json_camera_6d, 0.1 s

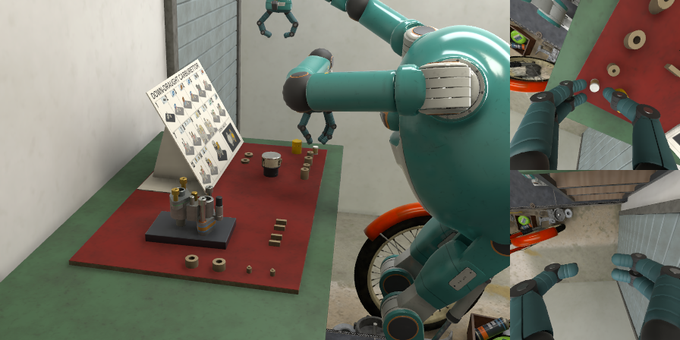R 78 -460 1902, -3 92 39, -98 -9 15, 42, tips 0 -30 129, 12 29 130, -12 29 130. L 184 -94 1647, -1 92 39, -95 11 -28, 23, tips 0 20 145, 12 -20 147, -12 -19 147. Base. Camera 610, 2 -92 -39
{"right": {"position": [0.078, -0.460, 1.902], "rotation": [-0.178, 0.381, -0.907, -0.984, -0.093, 0.154], "gripper": 0.042, "thumb": [0.000, -0.030, 0.129], "index": [0.012, 0.029, 0.130], "middle": [-0.012, 0.029, 0.130]}, "left": {"position": [0.184, -0.094, 1.647], "rotation": [0.301, 0.379, -0.875, -0.953, 0.110, -0.281], "gripper": 0.023, "thumb": [0.000, 0.020, 0.145], "index": [0.012, -0.020, 0.147], "middle": [-0.012, -0.019, 0.147]}, "base": [0.000, 0.000, 0.000]}

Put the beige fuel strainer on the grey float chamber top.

{"right": {"position": [0.078, -0.460, 1.902], "rotation": [-0.178, 0.381, -0.907, -0.984, -0.093, 0.154], "gripper": 0.042, "thumb": [0.000, -0.030, 0.129], "index": [0.012, 0.029, 0.130], "middle": [-0.012, 0.029, 0.130]}, "left": {"position": [0.180, -0.082, 1.654], "rotation": [0.301, 0.380, -0.875, -0.954, 0.104, -0.283], "gripper": 0.023, "thumb": [0.000, 0.020, 0.145], "index": [0.012, -0.019, 0.147], "middle": [-0.012, -0.019, 0.147]}, "base": [0.000, 0.000, 0.000]}
